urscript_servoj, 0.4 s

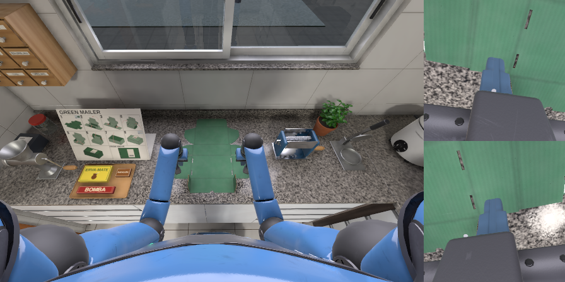R joints -7 6 104 -1 -103 7, 488 -165 92, 11 0 -99, 0 -100 0, 0. L joints -9 6 103 -1 -103 9, 490 153 92, 11 -1 -99, 0 -100 1, 0. Torso joints 836. Base. Head -1 55. Camera 103 -1 850, 57 -1 -82, -1 -100 0
servoj([-0.1285, 0.1009, 1.8109, -0.0113, -1.7977, 0.1277]) # right
rq_move(255) # right
servoj([-0.1577, 0.1127, 1.7979, -0.0097, -1.7977, 0.1514]) # left
rq_move(255) # left
set_torso([0.836])
set_base([0.000, 0.000, 0.0000])
set_head([-0.0140, 0.9686])

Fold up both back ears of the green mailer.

servoj([-0.0396, 0.3982, 1.2882, -0.0007, -1.6527, 0.0416]) # right
rq_move(252) # right
servoj([-0.0662, 0.4086, 1.2724, -0.0004, -1.6499, 0.0629]) # left
